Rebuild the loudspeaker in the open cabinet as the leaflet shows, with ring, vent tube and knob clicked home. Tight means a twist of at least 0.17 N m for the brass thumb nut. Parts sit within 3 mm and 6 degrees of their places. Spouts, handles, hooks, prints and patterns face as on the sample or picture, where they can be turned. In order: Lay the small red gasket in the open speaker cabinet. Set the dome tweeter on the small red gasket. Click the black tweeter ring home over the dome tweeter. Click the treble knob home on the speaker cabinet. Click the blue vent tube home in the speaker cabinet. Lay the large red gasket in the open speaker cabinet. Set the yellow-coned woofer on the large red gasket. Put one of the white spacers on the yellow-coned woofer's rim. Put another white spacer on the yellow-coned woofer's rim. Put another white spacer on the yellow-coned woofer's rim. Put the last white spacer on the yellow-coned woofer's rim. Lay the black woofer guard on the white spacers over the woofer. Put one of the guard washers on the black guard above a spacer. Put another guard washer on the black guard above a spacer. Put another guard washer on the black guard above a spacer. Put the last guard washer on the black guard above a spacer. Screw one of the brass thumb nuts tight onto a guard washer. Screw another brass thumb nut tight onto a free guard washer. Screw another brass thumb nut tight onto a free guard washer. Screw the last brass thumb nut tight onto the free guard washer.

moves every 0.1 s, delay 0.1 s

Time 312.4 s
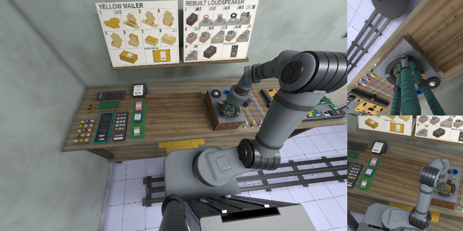C559 R586659350500600500403500474034e582549304

R500500499500445501500
R500501500500445500500
R500500500500445500500
R500500500500444500500
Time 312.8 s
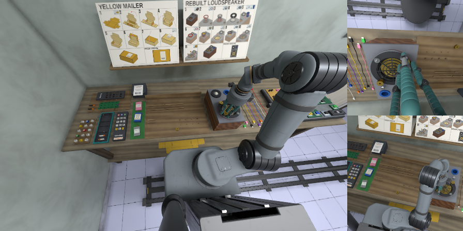C559 R585659350500600500453500412035e582548304

R500500500500444500500
R500500500500445500500
R500500500499445501500
R500500500499444501500
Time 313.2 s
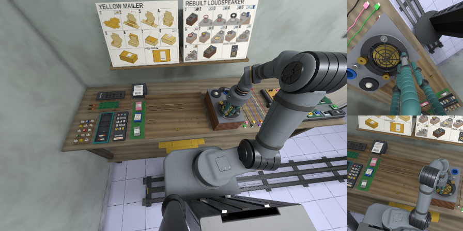C559 R586659350500600500533500406035e582548305

R500500501500444500500
R500500500500445500500
R500500500500445500500
R500500500500445501500e502503497
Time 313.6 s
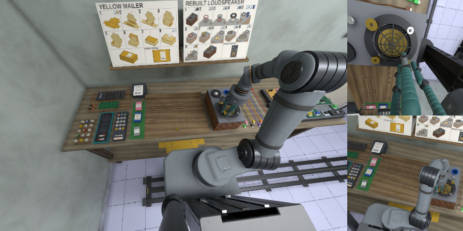C559 R585659350500600500588500452035e582548305

R500500500500445501500
R500500499500445500500
R500500500500445500500
R500500501499444500500
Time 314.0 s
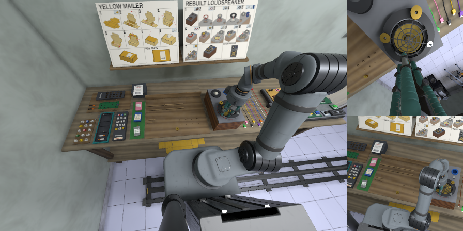C559 R585659350500600501591500542035e582549304

R500500500499444500500
R500500499500445500500
R500500499500445500500
R500500500500445500500
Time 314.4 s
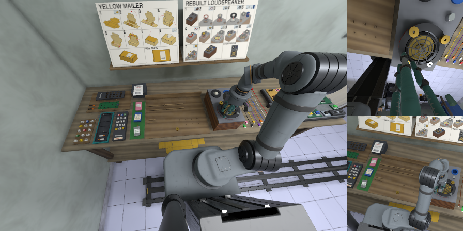C559 R585659350500600500540500591035e582549304

R500500501500444500500
R500500500499444500500
R500500500499445500500
R500500501500445501500
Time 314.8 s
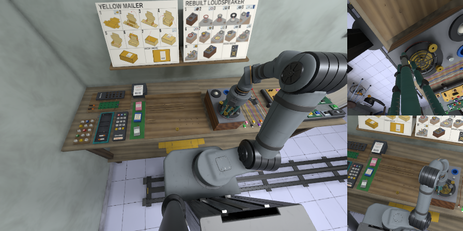C559 R585659350500600500459500591035e582548304

R500500500500452501481e502503498
R501500500500491500500
R500500499500532499500
R500500500500552499500
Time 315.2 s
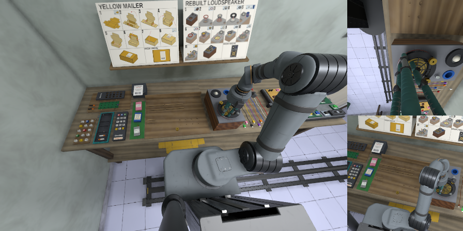C559 R585659350500600500437500578024e582549304

R500500501500555500500
R500500501501556500500
R499500501501556500500
R499500501500555500490
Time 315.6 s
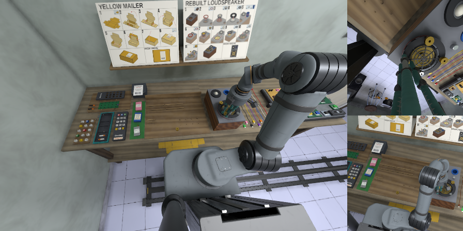C559 R586659350500600500514500599023e582549304

R499500501500555500500e501502499
R499500502500556500500
R499500502500555500500
R499500502500556499500
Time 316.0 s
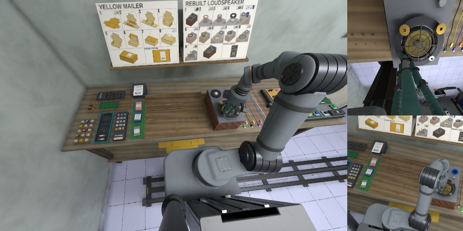C559 R585659350500600500576500564022e582549304

R499501502500555499500
R500501502501555499500
R500501502501556500500
R500501502501556500500
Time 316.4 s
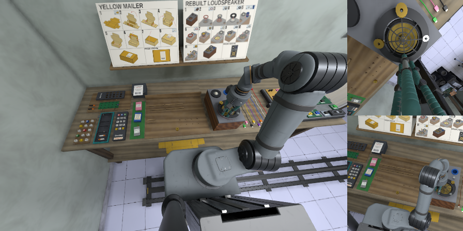C559 R586659350500600499597500477022e582549305

R500501502501556499500e500502498
R500501502501556499500
R500501502501555499500
R500501502501554499500
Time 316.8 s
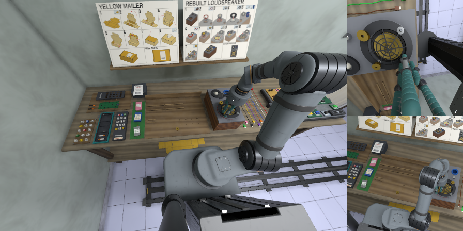C559 R585659350500600499549500413022e582549305

R500501502500555499500
R500501502500555499500
R500501502500556499500
R500501501500556499500
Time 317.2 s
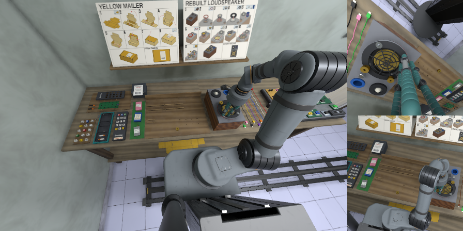C559 R585659350500600499479499402022e582548305

R500501501500555499500e501501498
R500501501500555499500
R500501501501556499500
R500501501500556499500
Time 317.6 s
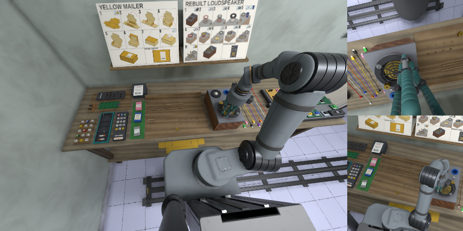C559 R585660350500600500414499449022e582549305

R500501501500552499500
R500501501500532500500
R500501501500512500500
hold
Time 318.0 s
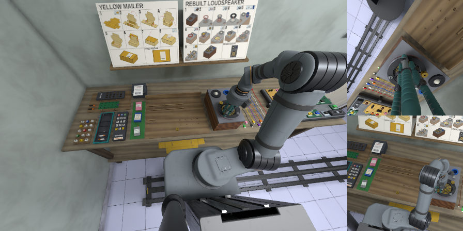C559 R585660350500600500400500506022e582549305

hold
R500500500500500500500
hold
hold
hold
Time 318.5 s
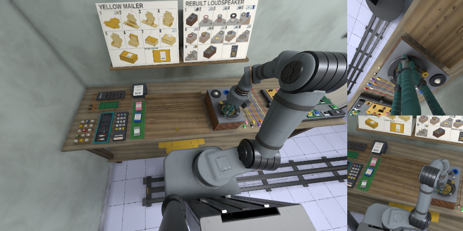C559 R585660350500600500400500508022e582548305

R500500501500476500512
R500500501500453500500
R500500501500445500500
R500501500500445500500
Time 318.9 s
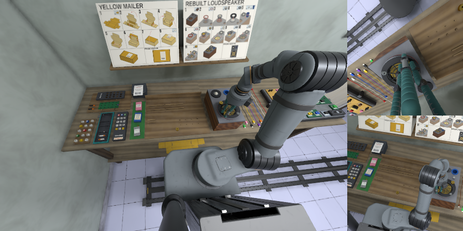C559 R585660350500600500411500454033e582548305

R500500499500445501500
R500500499500444501500
R501500500500445500500
R500500500500445500500
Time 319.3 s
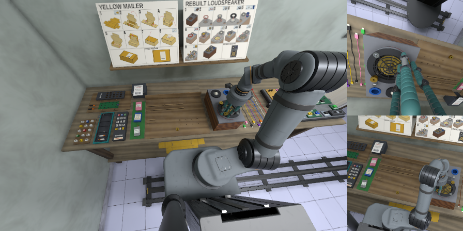C559 R585660350500600500463500407035e582548305

R500500500500445500500
R500500500500445501500
R500500500499444501500e502503498
R500500500500444500500
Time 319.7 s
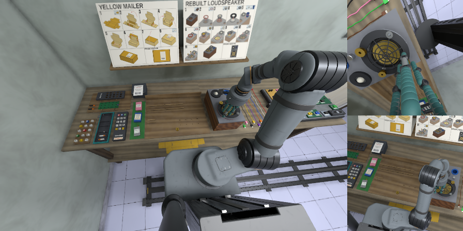C559 R586660350500600500553500415035e582549304

R500500500500445500500
R500500500500445500500
R500500501500445500500
R500500500500444501500
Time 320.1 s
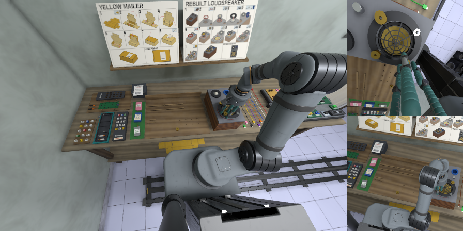C559 R586660350500600500596500471035e582549304

R500500499499445501500
R500500500499446500500
R500500501500445500500
R500500500500445500500
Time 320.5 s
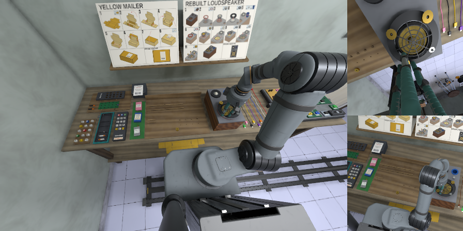C559 R585660350500600500581500559035e582549304

R500500499500444500500
R500500500500444500500
R500500501500445500500e501503498
R500499500500445500500
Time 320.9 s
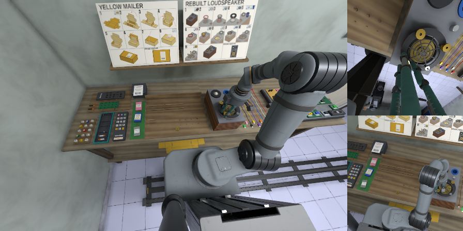C559 R585660350500600500511500599035e582549304

R500499499500445500500
R500500500499444500500
R500501501499445500500
R500500500500452501481
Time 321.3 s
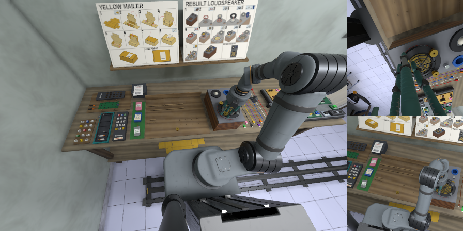C559 R585660350500600500434500575035e582549304

R500499499500491500500
R501500500500532500500
R500501501500552500500
R499501501500556500500
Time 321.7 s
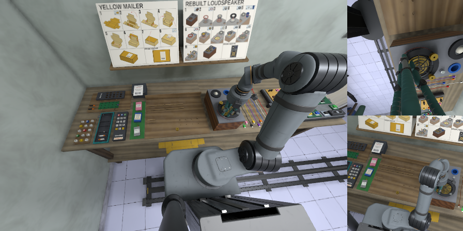C559 R586659350500600500454500589023e582549305

R500501501500556499500e500502498
R499501501500556499500
R500501501501556500490
R500501502501555500500
